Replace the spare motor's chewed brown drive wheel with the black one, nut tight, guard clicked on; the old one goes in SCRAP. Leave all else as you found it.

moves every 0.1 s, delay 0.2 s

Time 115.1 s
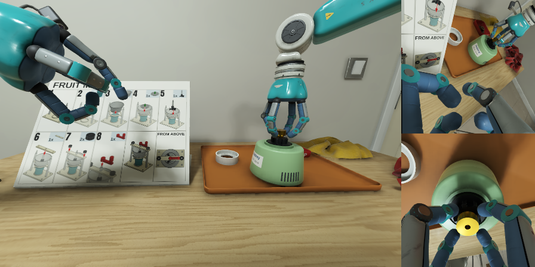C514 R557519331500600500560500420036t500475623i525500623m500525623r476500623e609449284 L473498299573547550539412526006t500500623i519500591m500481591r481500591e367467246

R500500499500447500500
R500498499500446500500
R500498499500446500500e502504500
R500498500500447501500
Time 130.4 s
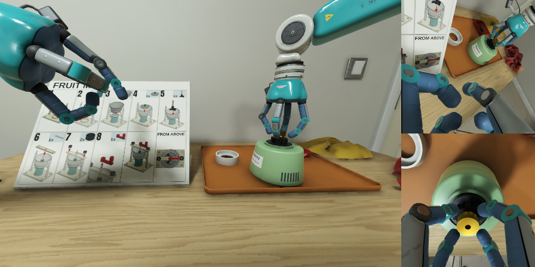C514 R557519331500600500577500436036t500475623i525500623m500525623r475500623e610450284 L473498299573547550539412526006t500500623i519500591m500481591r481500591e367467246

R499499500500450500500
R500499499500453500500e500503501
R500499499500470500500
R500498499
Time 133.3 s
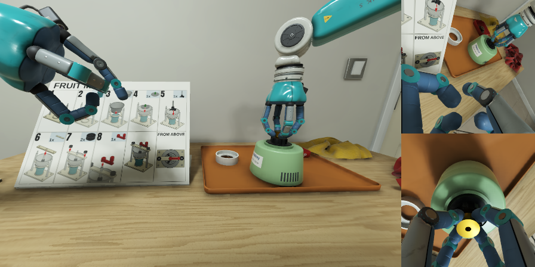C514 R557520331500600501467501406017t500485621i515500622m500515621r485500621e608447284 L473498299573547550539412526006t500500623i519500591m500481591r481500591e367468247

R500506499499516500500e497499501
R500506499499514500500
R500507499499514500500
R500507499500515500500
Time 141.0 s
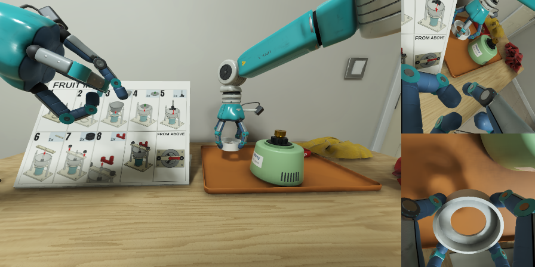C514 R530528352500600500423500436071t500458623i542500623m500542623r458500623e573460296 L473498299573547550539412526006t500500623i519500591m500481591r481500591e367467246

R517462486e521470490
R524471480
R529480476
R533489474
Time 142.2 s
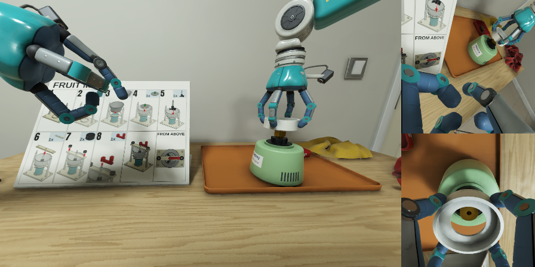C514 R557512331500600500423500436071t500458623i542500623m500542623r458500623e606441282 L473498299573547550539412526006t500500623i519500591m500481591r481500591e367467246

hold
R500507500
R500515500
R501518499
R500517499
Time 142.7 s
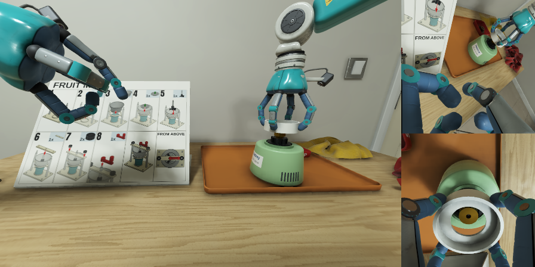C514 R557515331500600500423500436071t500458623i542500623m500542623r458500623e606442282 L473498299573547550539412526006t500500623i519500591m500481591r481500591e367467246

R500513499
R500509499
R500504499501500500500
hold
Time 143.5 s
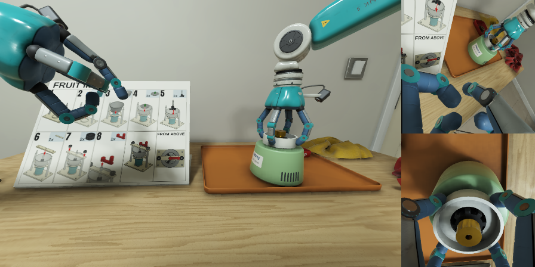C514 R557523331500600500423501436071t500458623i542500623m500542623r458500623e606446284 L473498299573547550539412526006t500500623i519500591m500481591r481500591e367467246

R501511499i453501478r547501477
R501514499t500528491i453501478m500454479r547501477
R501516499r546500478
R501517499
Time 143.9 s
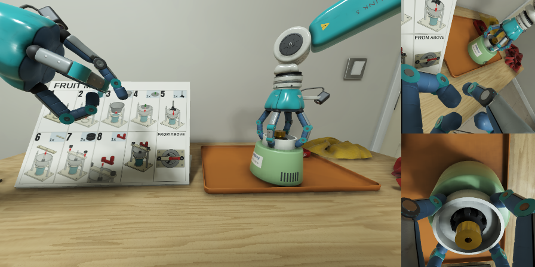C514 R557525332500600501423501436070t500458623i542500622m500541622r459500622e606446285 L473498299573547550539412526006t500500623i519500591m500481591r481500591e367468247

R501517500
R501513500
R501508499
R501503500
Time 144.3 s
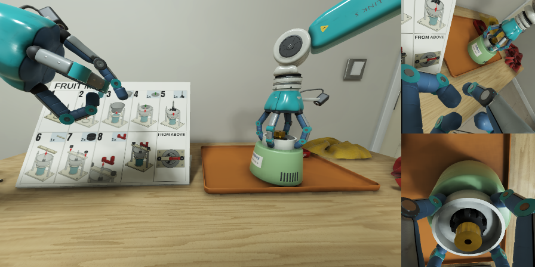C514 R557525332500600502423501436070t500458622i542500622m500541622r459500622e606447285 L473498299573547550539412526006t500500623i519500591m500481591r481500591e367468247

R501499500
R501497500
R501495500
hold
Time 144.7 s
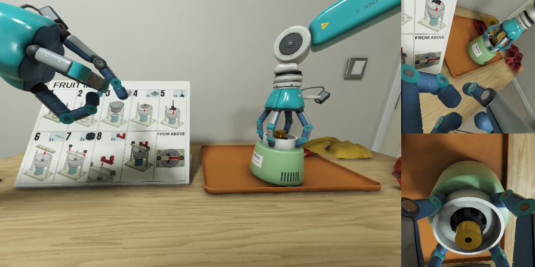C514 R557524331500600500423500436070t500458622i542500622m500541622r459500622e606446284 L473498299573547550539412526006t500500623i519500591m500481591r481500591e367467246

hold
R500498499500500500500
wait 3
Rt500525493i458500483m500460483r541500483
Rt500511498i481500496m500481496r519500496
R501496500500499500500t500499500i500500501m500500501r500500501
Rt500498500i502500500m500502500r498500500
Rt500497500i503500500m500502500r498500500
Rt500496500i503500500m500503500r497500500
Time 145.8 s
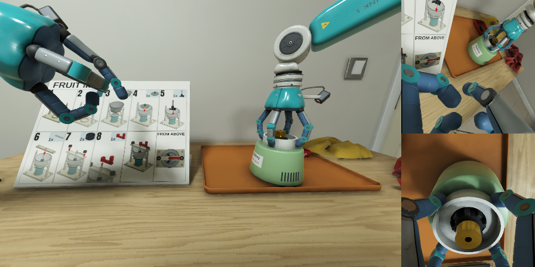C514 R557524331500600500423500436072t500457622i543500623m500543623r458500623e606446284 L473498299573547550539412526006t500500623i519500591m500481591r481500591e367467246

R500498499t500490500i510500500m500510500r489500500
Rt500484500i516500500m500520499r482500500
Rm500515500r485500500
Rm500509500
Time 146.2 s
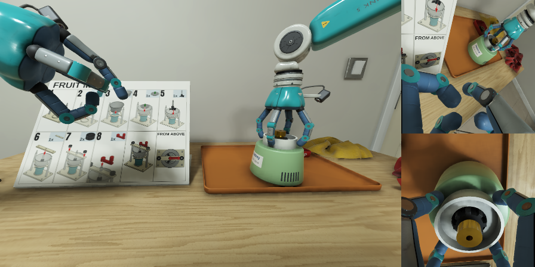C514 R557523331500600500424500436086t500450623i550500623m500550623r451500623e606446284 L473498299573547550539412526006t500500623i519500591m500481591r481500591e367467246

Rt500497500
hold
hold
hold
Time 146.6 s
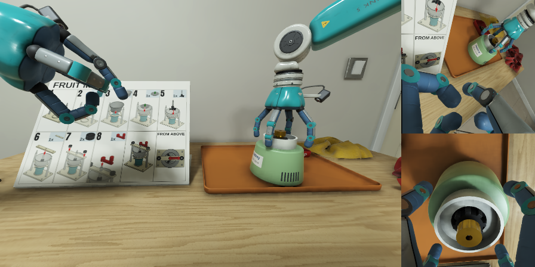C514 R557523331500600500424500435110t500439623i561500623m500562623r439500623e606446284 L473498299573547550539412526006t500500623i519500591m500481591r481500591e367467246

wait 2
R500499499
hold
R500498499
R500490499
R500481499
R500472498
R500466497
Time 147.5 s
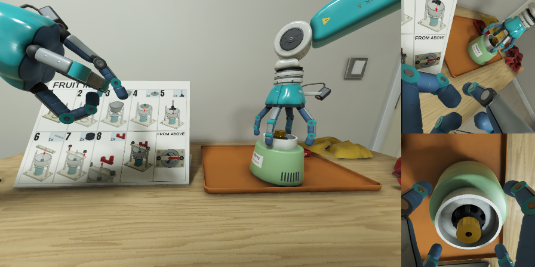C514 R557521331500600500424500435110t500438623i561500623m500562623r439500623e606445284 L473498299573547550539412526006t500500623i519500591m500481591r481500591e367467246

R502467490
R503472480
R504477474
R504482472
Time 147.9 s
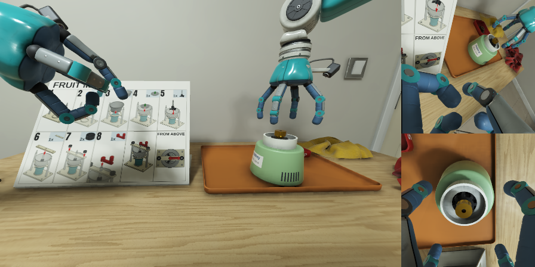C514 R557508328500600500424500435110t500438623i561500623m500562623r439500623e608440280 L473498299573547550539412526006t500500623i519500591m500481591r481500591e367467246

R503487477
R502491484
R502495491
hold
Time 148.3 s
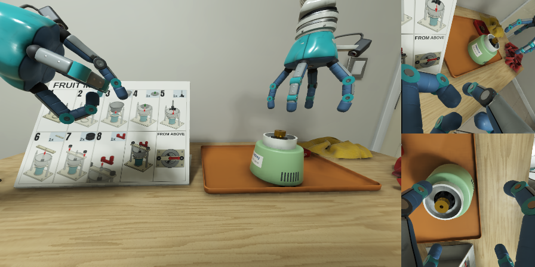C514 R559501318500600501424500436110t500438623i561500623m500562623r439500623e614436274 L473498299573547550539412526006t500500623i519500591m500481591r481500591e367467246

hold
hold
R500499499
hold
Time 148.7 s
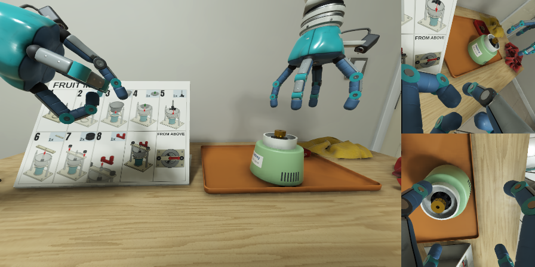C514 R559501316500600500424500435110t500438623i561500623m500562623r439500623e615435272 L473498299573547550539412526006t500500623i519500591m500481591r481500591e367467246

hold
hold
hold
hold
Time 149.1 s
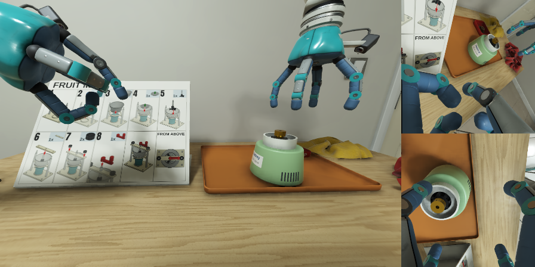C514 R559501316500600500424500435110t500438623i561500623m500562623r439500623e615435272 L473498299573547550539412526006t500500623i519500591m500481591r481500591e367467246

hold
hold
hold
hold
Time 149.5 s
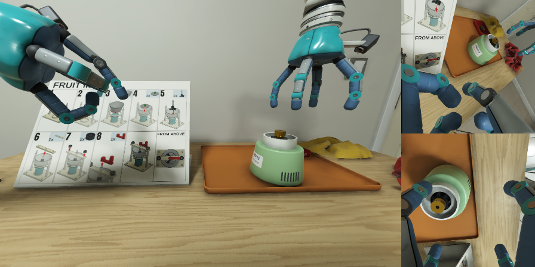C514 R559501316500600500424500435110t500438623i561500623m500562623r439500623e615435272 L473498299573547550539412526006t500500623i519500591m500481591r481500591e367467246

done
